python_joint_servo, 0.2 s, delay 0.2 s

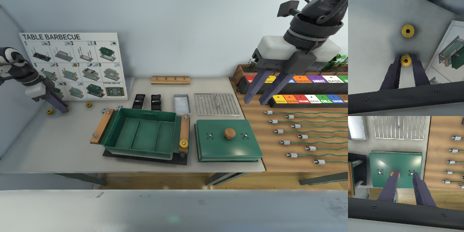R joints 125 55 -111 113 -69 90 61, 400 -249 1014, 0 0 -100, -11 -99 0, 36. L joints 81 56 -92 48 -88 79 112, 528 545 814, 0 0 -100, 87 50 0, 26. Torso joints 336. Base. Head 0 55. Camera 142 0 1294, 57 0 -82, 0 -100 0
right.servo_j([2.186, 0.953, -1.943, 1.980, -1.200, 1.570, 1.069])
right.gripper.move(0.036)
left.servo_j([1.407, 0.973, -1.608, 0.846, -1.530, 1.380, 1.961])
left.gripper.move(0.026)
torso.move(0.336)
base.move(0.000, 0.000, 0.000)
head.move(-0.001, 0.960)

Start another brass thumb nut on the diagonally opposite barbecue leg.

left.servo_j([1.478, 1.062, -1.604, 1.107, -1.565, 1.448, 2.044])
left.gripper.move(0.000)
